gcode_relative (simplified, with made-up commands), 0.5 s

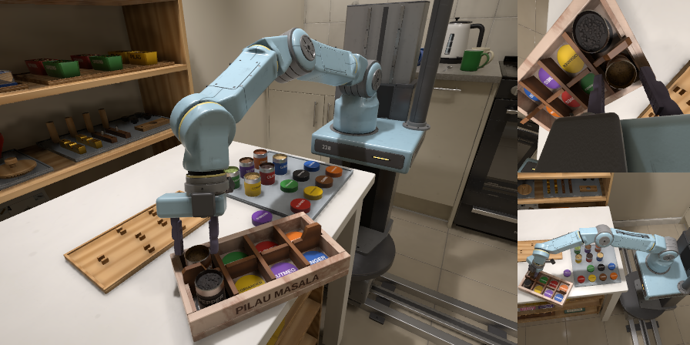R 823 15 77, 28 20 -94, 56 -83 -1, 46. Base. Camera 1078 299 400, -72 -52 -46, -56 82 -3

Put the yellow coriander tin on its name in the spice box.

G91 G1 X-72.6 Y-22.2 Z30.7 A-1.1 B1.4 C-0.1 S49.2
